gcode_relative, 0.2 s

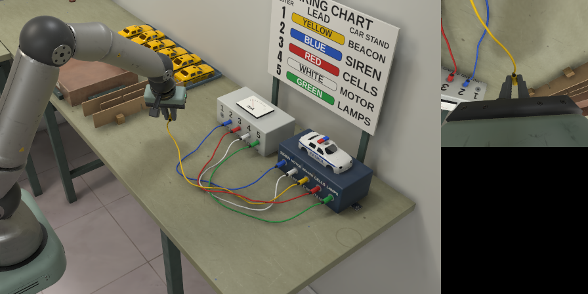R 572 116 98, 26 27 -93, -72 70 0, 12. Camera -21 -924 919, 47 63 -62, 80 -60 0

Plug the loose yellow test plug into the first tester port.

G91 G1 X24.5 Y-4.6 Z-1.3 A0.2 B0.3 C-8.0 S0.2
